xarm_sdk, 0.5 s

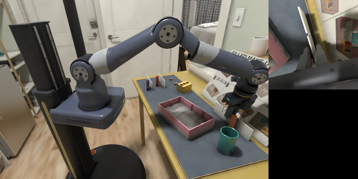R 683 77 837, -9 18 -98, 90 44 0, 18. Base. Camera 426 -532 1278, -25 84 -48, 97 25 -7
arm.set_servo_cartesian([683.0, 77.2, 837.1, -180.0, -11.5, 115.9])
arm.set_gripper_position(140)
base.move(0.0, 0.0, 0.0)

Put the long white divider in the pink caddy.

arm.set_servo_cartesian([682.6, 77.7, 847.2, -180.0, -11.5, 115.9])
arm.set_gripper_position(0)
base.move(0.0, -0.1, 0.0)
